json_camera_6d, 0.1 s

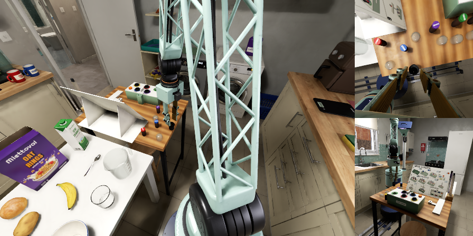R -36 8 825, 0 73 69, 65 -52 55, 46. Base. Camera 659, 0 -73 -69
{"arm": {"position": [-0.036, 0.008, 0.825], "rotation": [-0.759, -0.449, 0.471, 0.651, -0.520, 0.553], "gripper": 0.046}, "base": [0.000, 0.000, 0.000]}

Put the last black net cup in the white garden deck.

{"arm": {"position": [-0.037, 0.012, 0.831], "rotation": [-0.759, -0.448, 0.472, 0.651, -0.520, 0.552], "gripper": 0.046}, "base": [0.000, 0.000, 0.000]}
